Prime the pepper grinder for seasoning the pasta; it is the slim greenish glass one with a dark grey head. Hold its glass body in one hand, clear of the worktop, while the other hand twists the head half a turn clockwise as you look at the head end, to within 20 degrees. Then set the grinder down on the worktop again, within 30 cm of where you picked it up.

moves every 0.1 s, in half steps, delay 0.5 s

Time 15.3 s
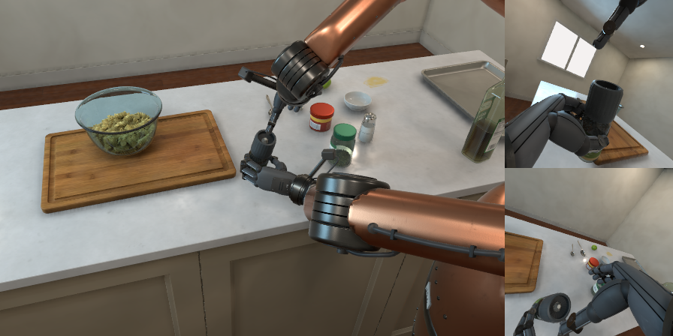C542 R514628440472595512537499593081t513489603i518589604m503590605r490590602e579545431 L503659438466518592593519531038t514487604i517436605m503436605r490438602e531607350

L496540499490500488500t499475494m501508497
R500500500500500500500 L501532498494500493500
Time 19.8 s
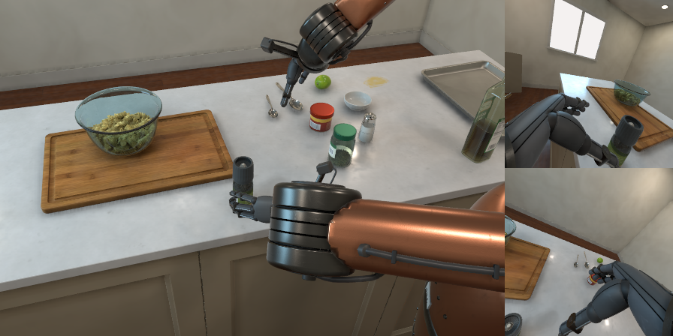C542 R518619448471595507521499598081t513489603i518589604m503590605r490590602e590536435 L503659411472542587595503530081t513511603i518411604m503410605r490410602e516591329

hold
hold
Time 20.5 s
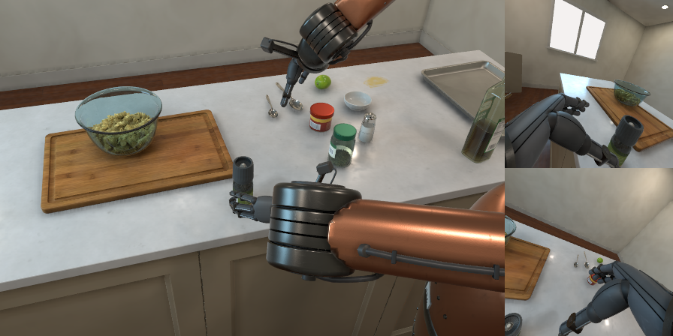C542 R518619448471595507521499598081t513489603i518589604m503590605r490590602e590536435 L503659411472541587595503530081t513511603i518411604m503410605r490410602e516591329

done
